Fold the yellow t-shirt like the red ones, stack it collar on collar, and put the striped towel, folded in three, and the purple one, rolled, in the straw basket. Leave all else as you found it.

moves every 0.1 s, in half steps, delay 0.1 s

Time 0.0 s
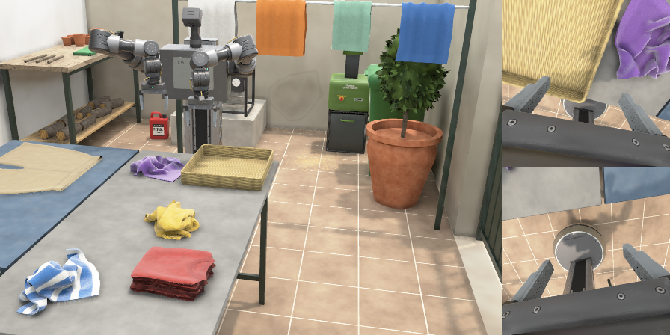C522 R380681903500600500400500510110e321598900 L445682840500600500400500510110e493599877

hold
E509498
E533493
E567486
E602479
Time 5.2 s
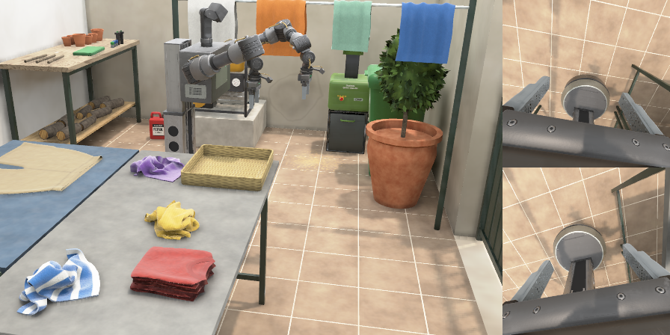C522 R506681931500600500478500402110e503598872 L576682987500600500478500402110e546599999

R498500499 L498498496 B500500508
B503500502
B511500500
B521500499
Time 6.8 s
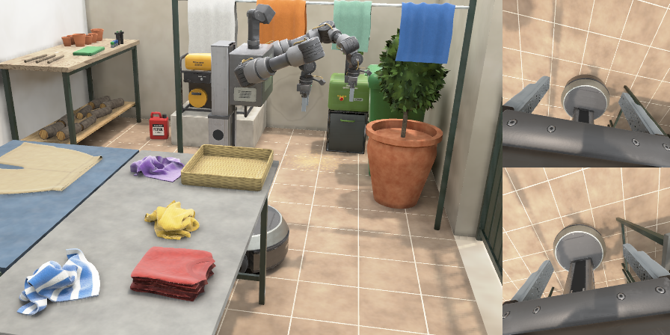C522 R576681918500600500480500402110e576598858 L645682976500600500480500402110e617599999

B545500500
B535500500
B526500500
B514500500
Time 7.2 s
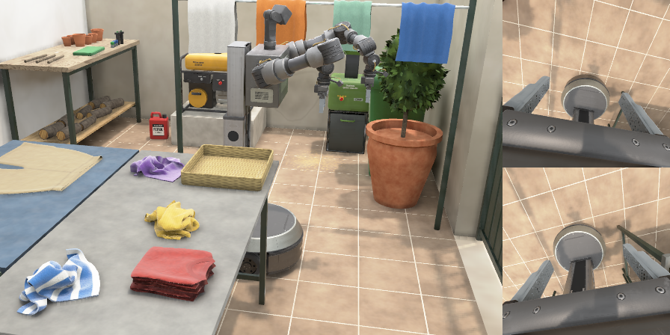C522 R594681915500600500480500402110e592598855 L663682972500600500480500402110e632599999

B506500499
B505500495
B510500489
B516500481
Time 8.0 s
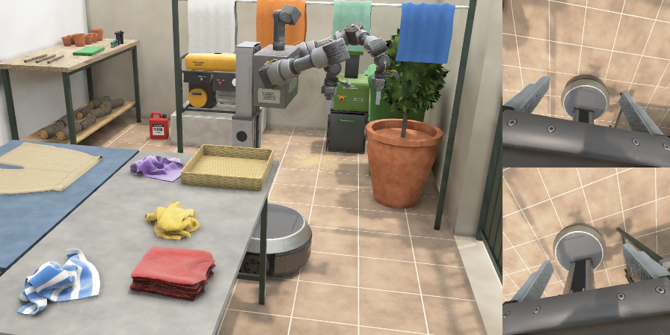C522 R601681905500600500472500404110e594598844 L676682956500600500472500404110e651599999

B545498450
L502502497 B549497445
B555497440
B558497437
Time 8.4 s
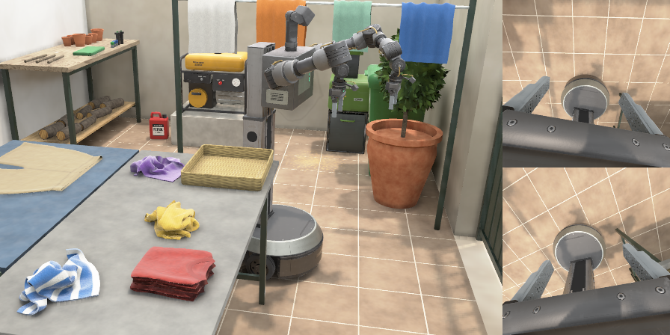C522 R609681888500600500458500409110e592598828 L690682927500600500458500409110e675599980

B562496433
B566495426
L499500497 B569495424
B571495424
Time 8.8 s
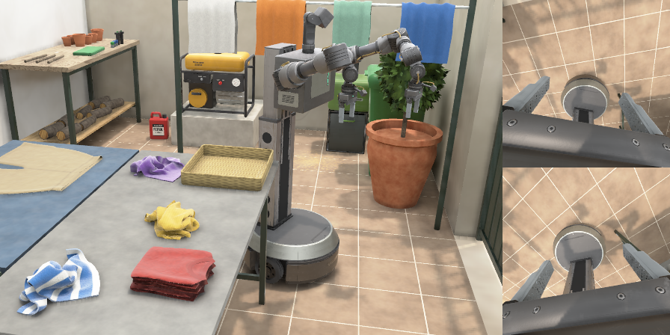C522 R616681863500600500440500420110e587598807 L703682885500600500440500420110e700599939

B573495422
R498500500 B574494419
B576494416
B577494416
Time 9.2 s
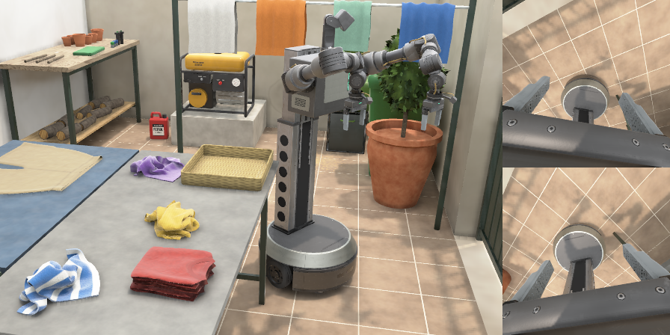C522 R617681833500600500423500436110e576598786 L707682834500600500423500436110e717599887

L498500496 B577494417
B577493416
B576493417
B574494420
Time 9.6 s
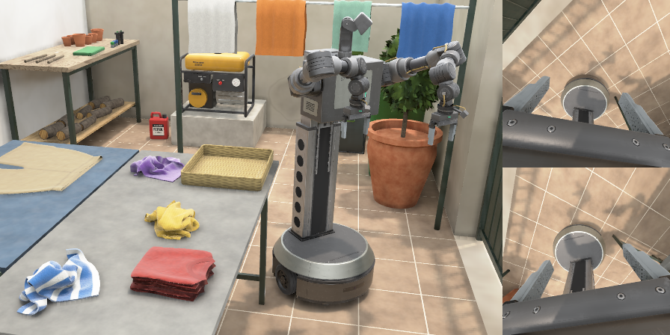C522 R611681802500600500410500457110e559598766 L699682781500600500410500457110e720600829

B572494424
B571494423
B567495427
B565495431
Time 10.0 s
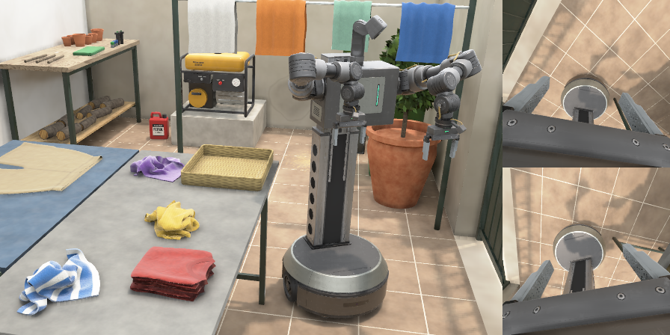C522 R599681775500600500402500479110e540598753 L679682735500600500402500479110e712600778

B561495435
B558496438
B554496444
B548497450
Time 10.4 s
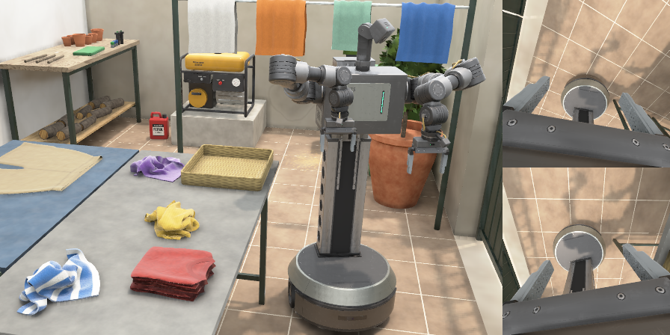C522 R583681756500600500400500498110e523598745 L654682700500600500400500498110e696599738

B543497456
L503498506 B538498462
B533498468
B527499475
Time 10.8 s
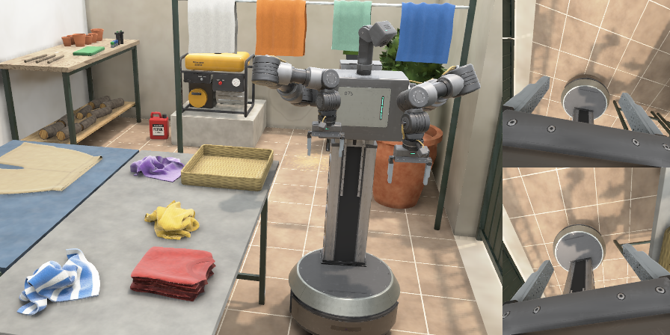C522 R570681744500600500401500512110e510598742 L633682679500600500401500512110e681600712

L501498501 B521499482
R503498500 L504498501 B515499488
B509499492
B504499497
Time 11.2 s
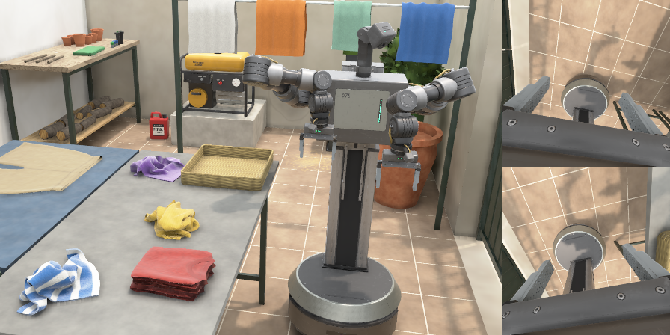C522 R564681739500600500402500518110e505598740 L623682670500600500402500518110e675599703

L500498503 B504499499
B510499498
B519499499
B526499503
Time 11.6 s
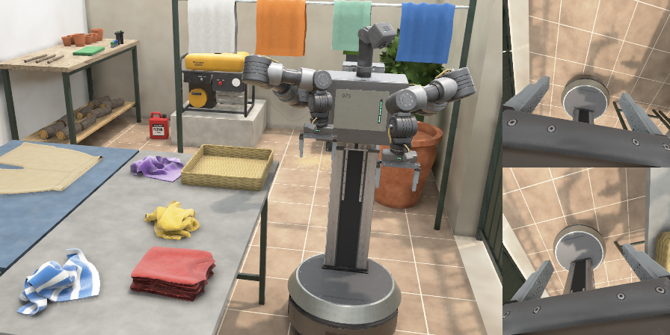C522 R564681737500600500402500519110e503598738 L622681669500600500402500519110e672599698

B533500507
B540500509
B547501510
B552501509
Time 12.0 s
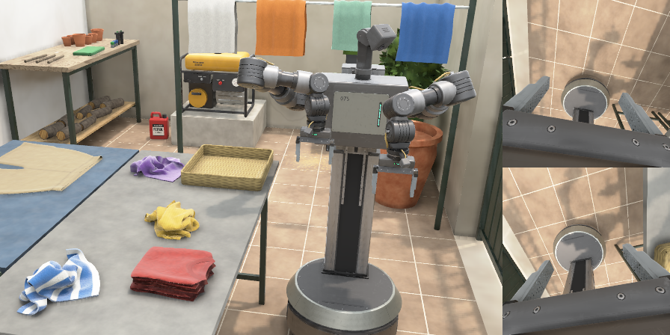C522 R560681723500600500402500520110e500598722 L618682654500600500402500520110e669599682

B557501508
B562501506
B566502506
B570502506
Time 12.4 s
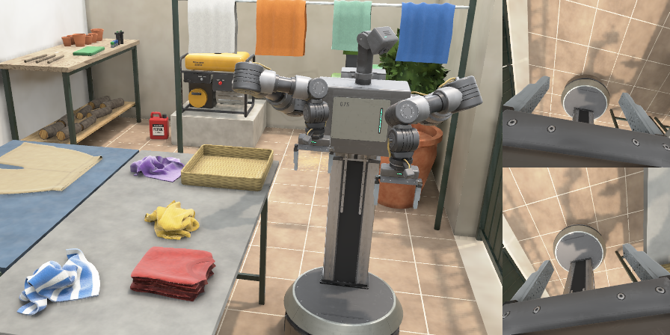C522 R556681698500600500402500519110e496598697 L614682630500600500402500519110e665599658

B573502504
B573502501
B576502500
B576501499
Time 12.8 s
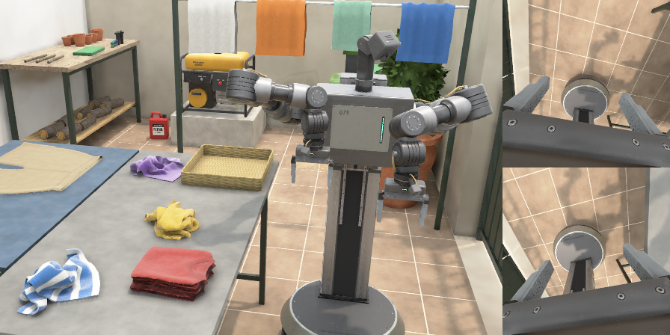C522 R551681668500600500402500518110e491598666 L610682600500600500402500518110e661599628

B576501498
B573501498
B572501499
B569501498
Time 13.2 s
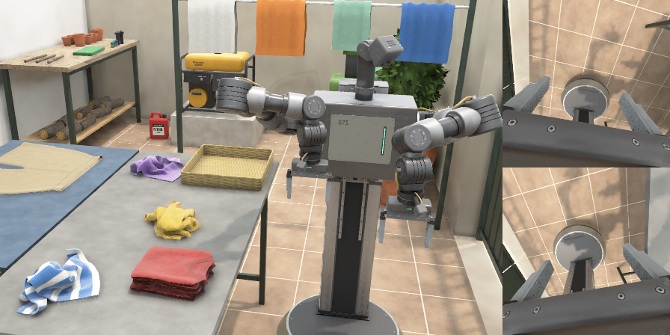C522 R546681637500600500402500518110e485598635 L605682569500600500402500518110e655600598

B566501498
R500500503 B562501498
B557501498
B552501498
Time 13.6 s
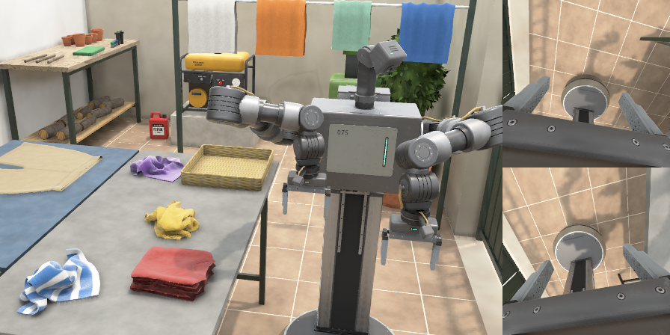C522 R541681611500600500402500518110e481598609 L600682542500600500402500518110e651599572

B546501498
B539500497
B532500497
B525500499
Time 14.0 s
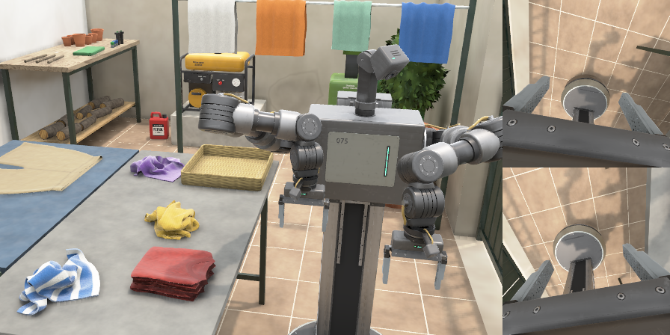C522 R537681593500600500402500518110e478598593 L596682524500600500402500518110e647599555

B518500500
B510500500
B503500500
B500500497
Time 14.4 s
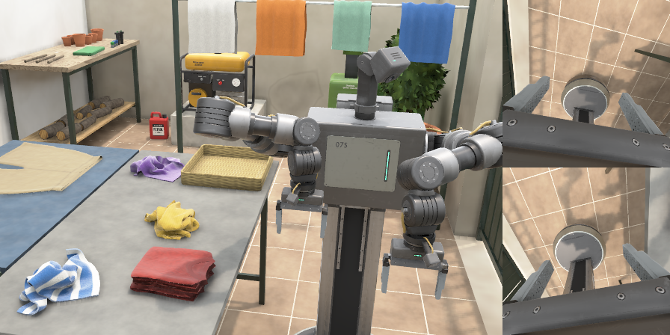C522 R536681586500600500402500518110e476598589 L594682518500600500402500518110e646600550

B500500491
B500500482
B500500475
B500500467
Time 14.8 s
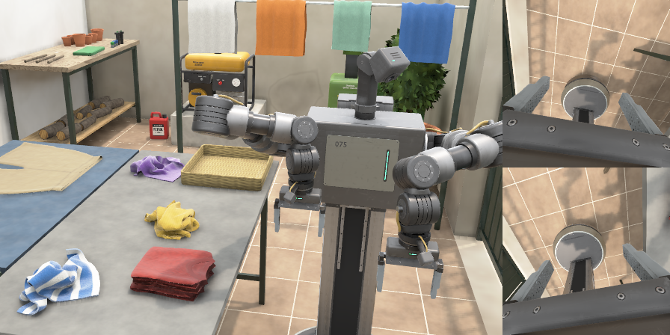C522 R533681589500600500402500522110e473598594 L589682518500600500402500522110e640599548

L496498502 B500500461
B500500453
B500500448
R497500501 B500500442
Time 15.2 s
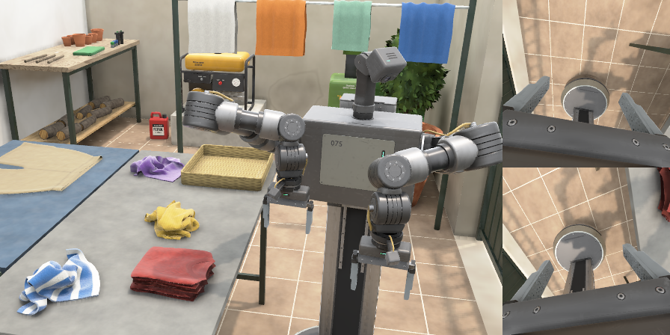C522 R524681596500600500406500534110e465598610 L571682520500600500406500534110e624599542

B500500437
L499500502 B500500431
B500500428
B500500424
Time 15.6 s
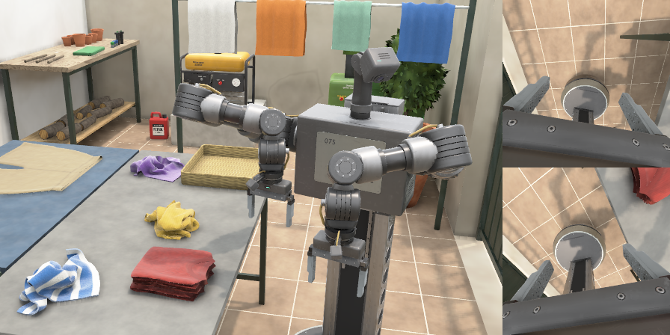C522 R512681610500600500414500550110e456598635 L544682526500600500414500550110e600600538

B500500420
B500501418
L500500500 B500501414
B501501414
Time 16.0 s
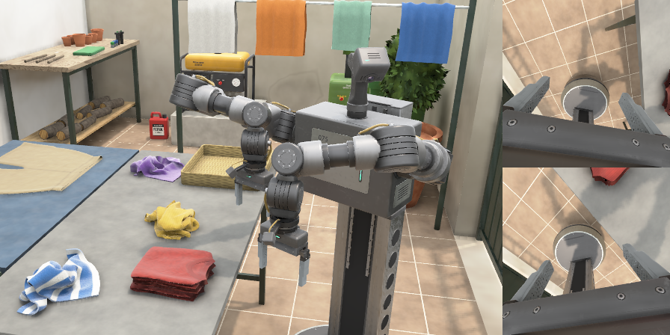C522 R501681630500600500428500569110e452598668 L512682541500600500428500569110e569600540

B501501413
B500501412
R502500502 B500501413
B500501413
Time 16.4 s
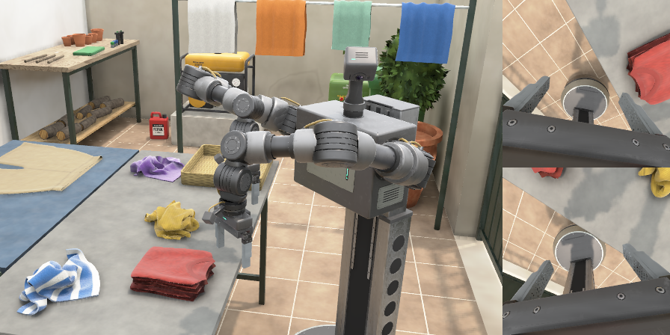C522 R494681654500600500448500585110e457598703 L483682564500600500448500585110e538600550

B500501413
B500501415
B501501419
B501501421
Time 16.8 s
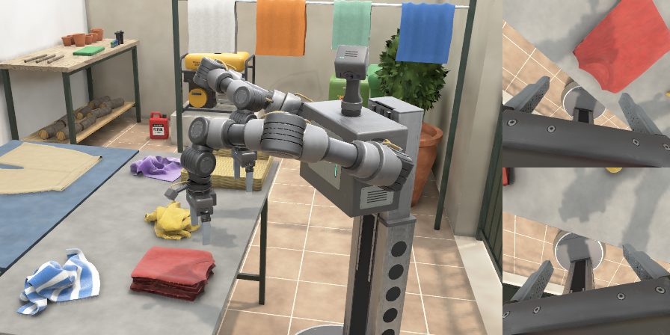C522 R495681678500600500470500595110e470598735 L461682594500600500470500595110e511600566

B501501424
B500501428
B500501432
B501501438
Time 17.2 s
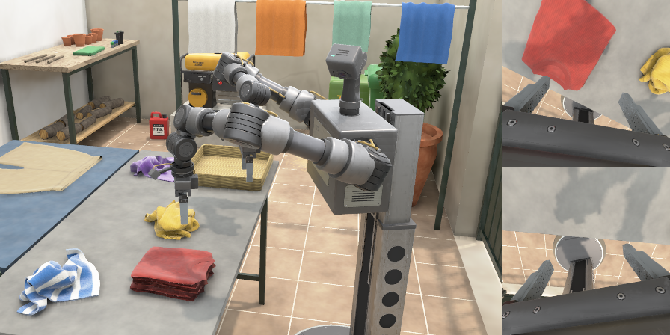C522 R499681699500600500492500600110e487598759 L449682624500600500492500600110e491600585

B501501443
R497500497 B501501448
L500500497 B500501454
B501501461
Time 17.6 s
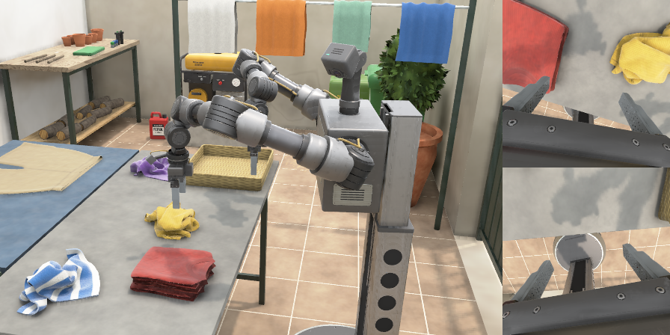C522 R505681713500600500508500600110e502598773 L444682647500600500508500600110e480600601

B501501467
B501501475
B500501481
L500500497 B500501489
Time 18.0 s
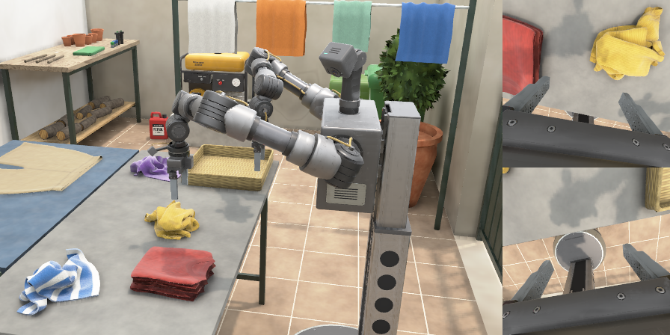C522 R510681720500600500517500599110e511598780 L442682660500600500516500599110e475600610

R500498497
hold
L500500497
R500500500
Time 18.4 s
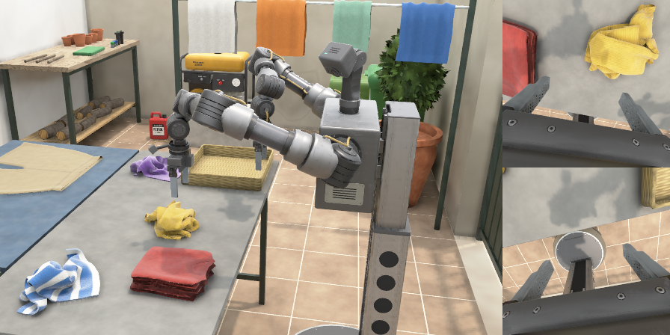C522 R510681721500600500518500598110e512598780 L442682662500600500518500598110e475600611

hold
hold
hold
hold
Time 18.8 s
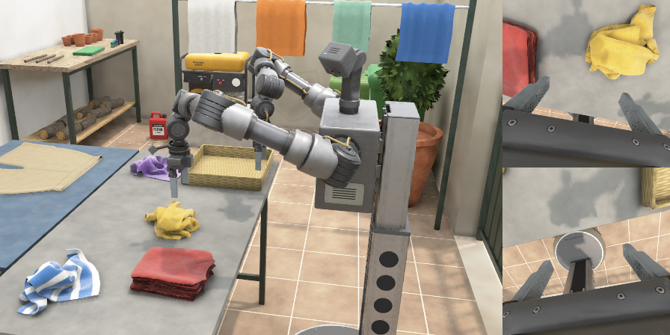C522 R510681721500600500518500598110e512598780 L442682662500600500518500598110e475600611

B500500500 E497501
E480506
E450515
E415526
E385535
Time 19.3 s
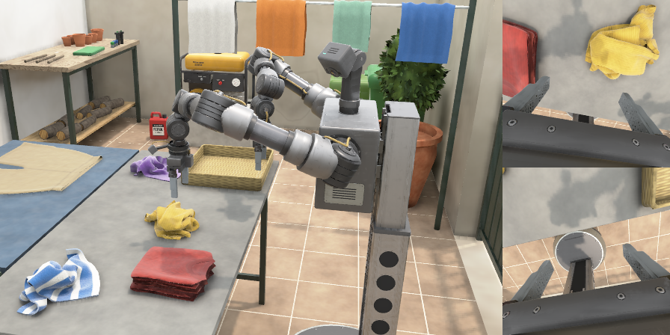C522 R510681721500600500518500598110e512598780 L442682662500600500518500598110e475600611

E368540
E366540
E383535
E414526
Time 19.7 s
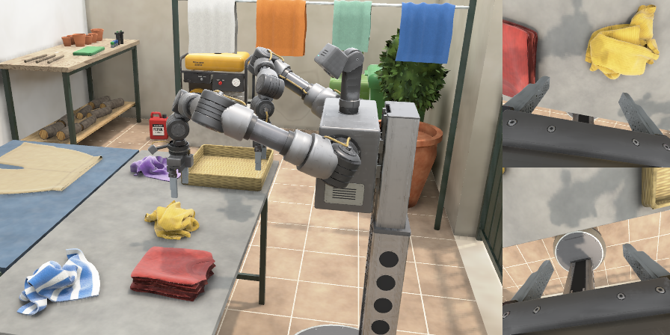C522 R510681721500600500518500598110e512598780 L442682662500600500518500598110e475600611

E450515
hold
hold
hold
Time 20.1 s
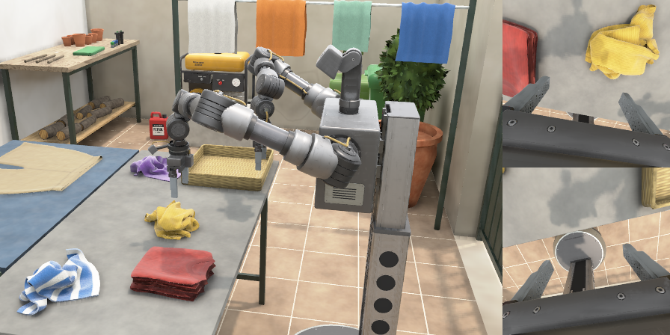C522 R510681721500600500518500598110e512598780 L442682662500600500518500598110e475600611

hold
hold
hold
B503500500
B514500500
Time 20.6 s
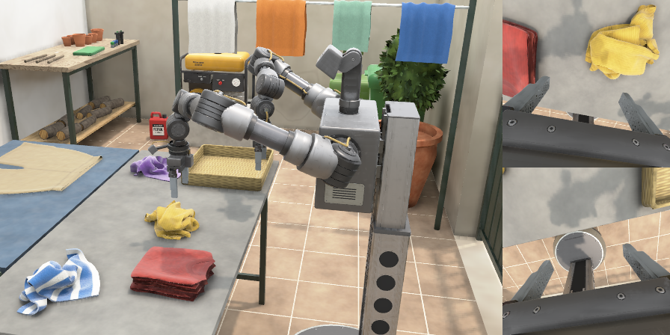C522 R510681721500600500518500598110e511598780 L442682662500600500518500598110e474600611

B530500499
B543500495
B547499493
B541499494
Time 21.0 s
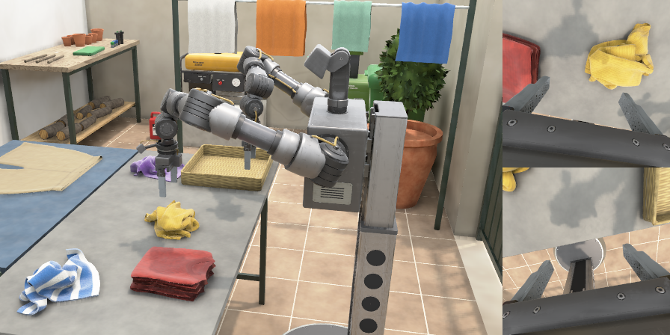C522 R494681723500600500517500599110e495598782 L427682663500600500517500599110e460600612

B528499495
hold
hold
hold
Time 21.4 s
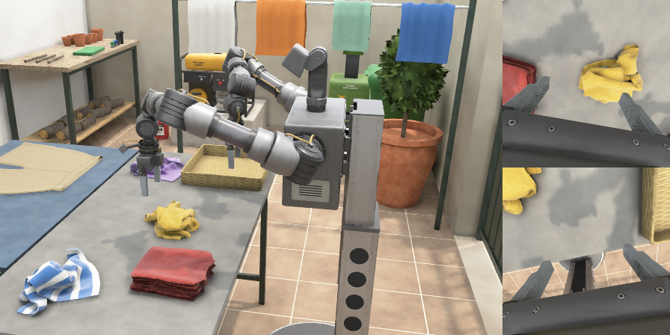C522 R487681725501600500518500598110e490597784 L419682667501600500518500598110e452599615

hold
hold
hold
hold
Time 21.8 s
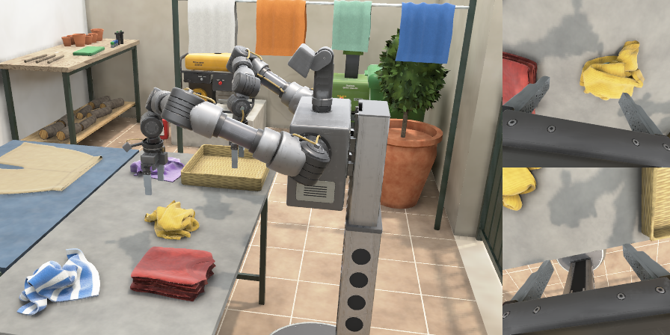C522 R488681725500600500518500598110e490598784 L420682666500600500518500598110e453600615

hold
hold
hold
L497510509500502500497 B500500500
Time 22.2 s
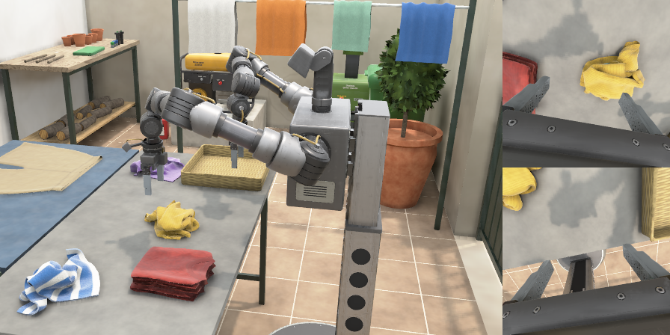C522 R489681724500600500518500598110e490598784 L421682665500600500518500598110e453599614

L497520517500506500487
L500534535500514500500
L500546549500520500483
L501560563500524500500
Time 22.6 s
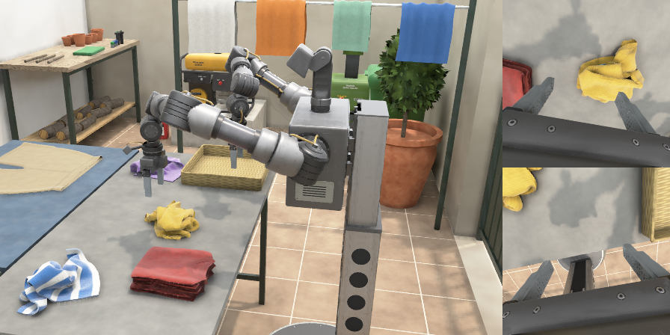C522 R488681724500600500518500598110e490598784 L420688672500600500526500596084e451604621

L498568567500526500489
L497568565500526500500
L498556555500522500497
L501538538500516502500
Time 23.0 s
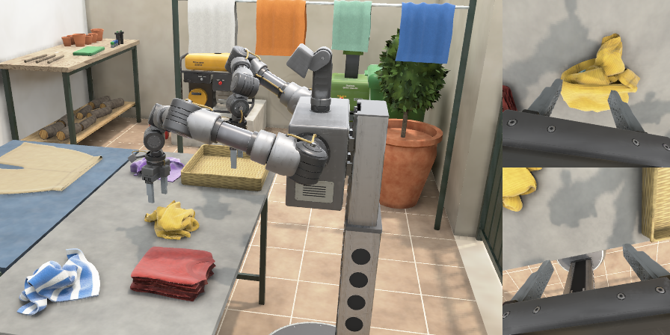C522 R488681725500600500518500598110e489598784 L420701685501600500543500590070e451613635

L502522524500510502500
L500508510
hold
hold
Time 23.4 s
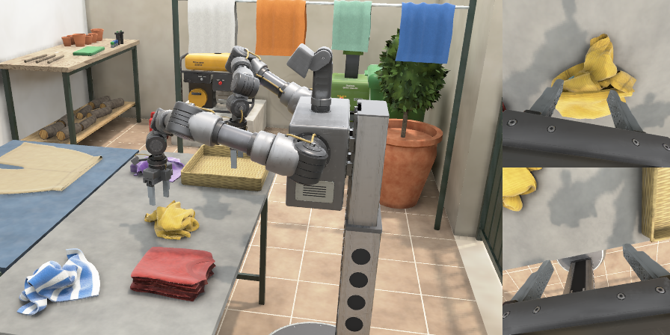C522 R488681725500600500518500598110e490598784 L420705688500600500547500588070e452616639

L500500500
hold
L500504500
L502510500500500500497
L502518500
L502526500e498512500
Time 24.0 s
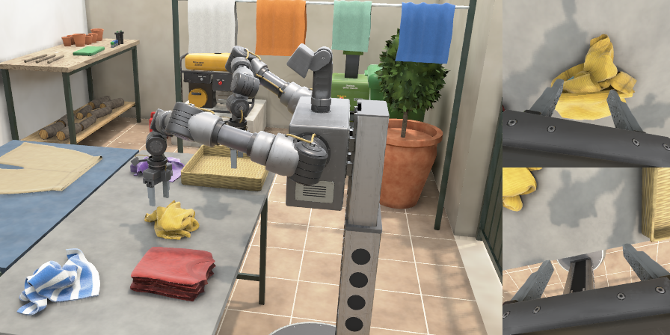C522 R488681725500600500518500598110e490598784 L420706688500600500547500588067e452617639

L502536500502500500500e496518501
L504540501502500500496
L504538501
L504532501
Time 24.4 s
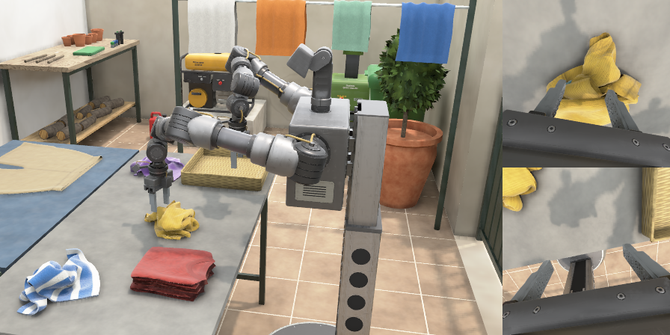C522 R488681725500600500518500598110e490598784 L421713688500600500547499588063e451621639

L502522500
L502514500500500500497
hold
hold
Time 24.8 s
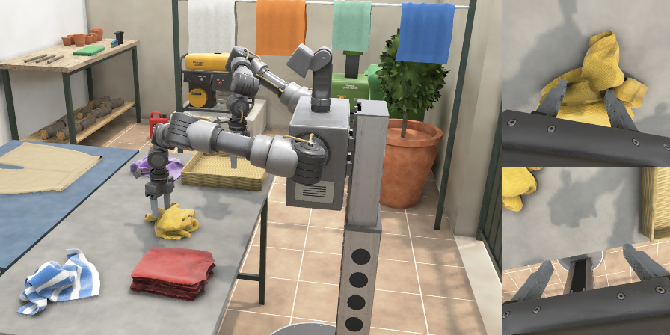C522 R488681725500600500518500598110e490598784 L421718689500600501547499588060e451624639

L500498500500500500490
L500500500500500500490
L500500500500500500495
hold
